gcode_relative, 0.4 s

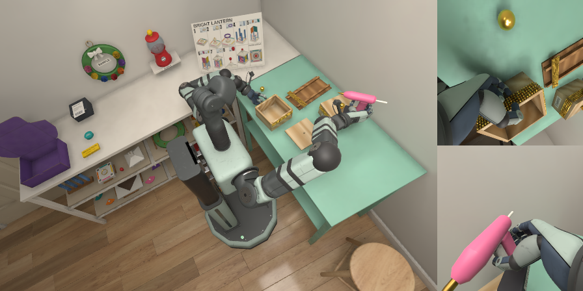R 651 -82 241, 73 62 -29, 64 -76 0, 45, tips 13 8 104, 17 66 106, 3 66 105, -11 66 103. L 405 273 61, 55 -84 0, -1 -1 100, 11, tips 14 -22 91, 15 -55 92, 6 -36 55, -8 -31 49. Base. Camera -3 -480 1173, 4 50 -86, 89 -42 -20

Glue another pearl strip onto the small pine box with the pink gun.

T1 G91 G1 X0.0 Y0.0 Z0.0 A0.0 B0.0 C0.0 S29.6
T2 G91 G1 X-1.0 Y4.2 Z-0.1 A0.0 B0.0 C0.0 S0.0
